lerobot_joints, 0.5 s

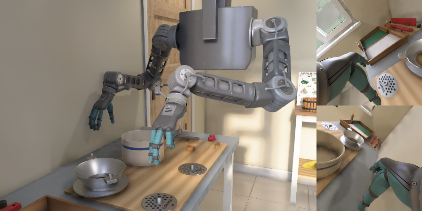R joints -41 28 30 134 39 -64 1, 333 -413 131, 0 0 -100, 100 0 0, 96, tips 15 -12 123, 21 106 124, 4 106 125, -13 107 122. L joints 44 11 -51 83 13 -80 48, 626 23 167, 0 0 -100, -100 0 0, 96, tips 15 12 123, 23 -106 124, 6 -106 125, -10 -39 72. Torso joints 519. Base. Camera 1292 353 449, -87 -45 -19, -45 89 -2
{"right_j1.pos": -40.9, "right_j2.pos": 28.4, "right_j3.pos": 29.6, "right_j4.pos": 134.3, "right_j5.pos": 39.5, "right_j6.pos": -63.6, "right_j7.pos": 1.4, "right_grip.pos": 100, "right_thumb_x.pos": 14.9, "right_thumb_y.pos": -12.0, "right_thumb_z.pos": 123.1, "right_index_x.pos": 21.1, "right_index_y.pos": 105.6, "right_index_z.pos": 124.2, "right_middle_x.pos": 3.9, "right_middle_y.pos": 106.3, "right_middle_z.pos": 125.3, "right_ring_x.pos": -12.6, "right_ring_y.pos": 106.7, "right_ring_z.pos": 121.6, "left_j1.pos": 44.3, "left_j2.pos": 10.9, "left_j3.pos": -50.5, "left_j4.pos": 83.3, "left_j5.pos": 12.8, "left_j6.pos": -79.8, "left_j7.pos": 48.0, "left_grip.pos": 100, "left_thumb_x.pos": 15.1, "left_thumb_y.pos": 12.2, "left_thumb_z.pos": 123.0, "left_index_x.pos": 23.2, "left_index_y.pos": -105.5, "left_index_z.pos": 124.3, "left_middle_x.pos": 6.1, "left_middle_y.pos": -106.2, "left_middle_z.pos": 125.3, "left_ring_x.pos": -9.9, "left_ring_y.pos": -39.2, "left_ring_z.pos": 71.5, "t1.pos": 518.8, "forward.pos": 0.0, "left.pos": 0.0, "turn_left.pos": 0.0}

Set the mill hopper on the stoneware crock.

{"right_j1.pos": -40.9, "right_j2.pos": 28.4, "right_j3.pos": 29.6, "right_j4.pos": 134.3, "right_j5.pos": 39.5, "right_j6.pos": -63.6, "right_j7.pos": 1.3, "right_grip.pos": 100, "right_thumb_x.pos": 14.9, "right_thumb_y.pos": -12.0, "right_thumb_z.pos": 123.1, "right_index_x.pos": 21.1, "right_index_y.pos": 105.6, "right_index_z.pos": 124.3, "right_middle_x.pos": 3.9, "right_middle_y.pos": 106.3, "right_middle_z.pos": 125.3, "right_ring_x.pos": -12.6, "right_ring_y.pos": 106.7, "right_ring_z.pos": 121.6, "left_j1.pos": 43.4, "left_j2.pos": 12.0, "left_j3.pos": -50.9, "left_j4.pos": 85.1, "left_j5.pos": 14.4, "left_j6.pos": -75.9, "left_j7.pos": 45.0, "left_grip.pos": 79, "left_thumb_x.pos": 15.1, "left_thumb_y.pos": -2.0, "left_thumb_z.pos": 124.1, "left_index_x.pos": 23.7, "left_index_y.pos": -89.2, "left_index_z.pos": 125.5, "left_middle_x.pos": 6.1, "left_middle_y.pos": -91.1, "left_middle_z.pos": 125.3, "left_ring_x.pos": -10.0, "left_ring_y.pos": -40.3, "left_ring_z.pos": 65.8, "t1.pos": 518.8, "forward.pos": 0.0, "left.pos": 0.0, "turn_left.pos": 0.0}
